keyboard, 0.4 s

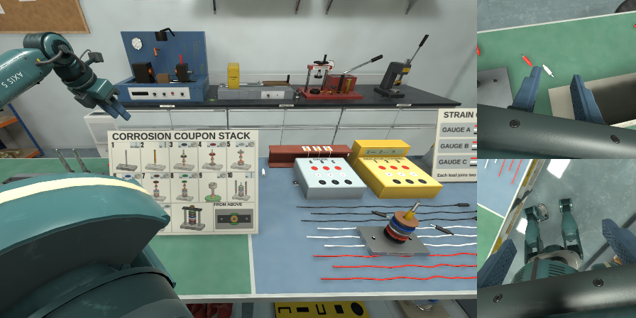R 292 52 55, 0 100 0, 72 0 -69, 110. L -362 219 565, 18 87 47, 93 0 -36, 38. Base. Head 44 34. Camera 501, 0 56 83, 100 0 0

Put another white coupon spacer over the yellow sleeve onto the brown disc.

L> a86 f44 s4 q16
